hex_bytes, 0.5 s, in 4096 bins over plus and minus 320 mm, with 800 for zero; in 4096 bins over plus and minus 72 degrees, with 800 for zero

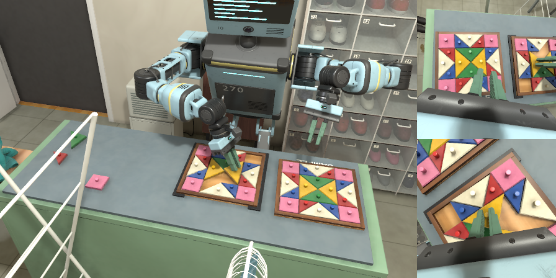R 100 801 915, 39 87 -29, -58 -1 -81, 11. L 345 683 908, -26 83 -50, -89 -1 46, 15. Base. Camera 858, 1 60 80, 100 -1 0

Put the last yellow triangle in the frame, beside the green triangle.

7E57FC833800800800ED2800800800800800800DBF800800800
